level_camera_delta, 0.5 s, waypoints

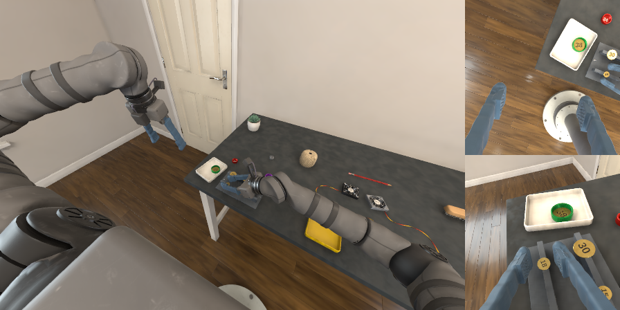R -20 546 409, -67 56 50, 60 0 80, 30. L -226 336 428, 7 98 19, 94 0 -34, 98. Camera 592, 0 68 73, 100 0 0

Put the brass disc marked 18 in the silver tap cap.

R500503499500500500485 L500500501
